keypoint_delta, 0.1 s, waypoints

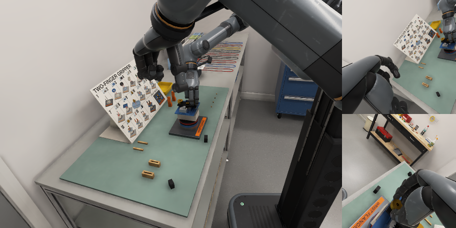R 63 498 839, 1 100 -5, -13 -5 -99, 17, tips 15 28 123, 25 63 125, 6 60 124, -13 42 58. L -30 197 400, 0 100 1, 65 0 -76, 32, tips 17 -13 109, 27 -79 110, 6 -44 75, -13 -40 67. Base. Camera 660, -5 55 83, 100 9 0

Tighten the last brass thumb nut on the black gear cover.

R505501500500499480482500519t503515496i499492498m500494498r500501499 L500500500503500496497499503t500501500i500500500m500500500r500500500 B500500500
